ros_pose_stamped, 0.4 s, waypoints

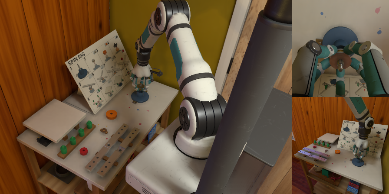R 562 -362 75, 0 0 -100, 63 78 0, 34, tips 0 -23 146, 22 -7 146, 15 21 146, -15 21 146, -24 -8 146. Base. Camera -114 534 952, 44 -62 -65, -78 -62 7
pose: {position: {x: 0.5622, y: -0.3621, z: 0.0745}, orientation: {x: 0.334, y: 0.943, z: 0.001, w: 0.000}}
gripper: {position: 0.0337}
thumb: {thumb_x: 0.0000, thumb_y: -0.0232, thumb_z: 0.1460}
index: {index_x: 0.0223, index_y: -0.0072, index_z: 0.1455}
middle: {middle_x: 0.0146, middle_y: 0.0209, middle_z: 0.1460}
ring: {ring_x: -0.0152, ring_y: 0.0208, ring_z: 0.1463}
little: {little_x: -0.0241, little_y: -0.0076, little_z: 0.1460}
base: {forward: 0.0000, left: 0.0000, turn_left: 0.000}

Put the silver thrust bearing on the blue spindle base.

pose: {position: {x: 0.5616, y: -0.3617, z: 0.0638}, orientation: {x: 0.334, y: 0.943, z: 0.001, w: 0.001}}
gripper: {position: 0.0182}
thumb: {thumb_x: 0.0000, thumb_y: -0.0154, thumb_z: 0.1427}
index: {index_x: 0.0123, index_y: -0.0052, index_z: 0.1405}
middle: {middle_x: 0.0026, middle_y: 0.0114, middle_z: 0.1389}
ring: {ring_x: -0.0052, ring_y: 0.0058, ring_z: 0.1373}
little: {little_x: -0.0118, little_y: 0.0018, little_z: 0.1389}
base: {forward: -0.0001, left: -0.0002, turn_left: 0.000}
